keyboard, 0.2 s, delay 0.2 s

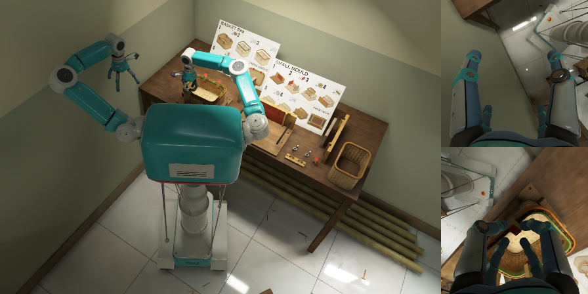R -95 1312 1383, 1 100 0, 53 0 85, 32, tips 0 -23 123, 22 0 122, 0 22 123, -21 0 123. L -410 1147 1248, 0 100 0, 98 0 -19, 126, tips 0 73 123, 73 0 123, 0 -73 123, -73 0 123. Base. Camera 1461, 5 80 60, 100 -6 0

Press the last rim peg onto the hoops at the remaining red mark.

R> a1 r5 w1 z2
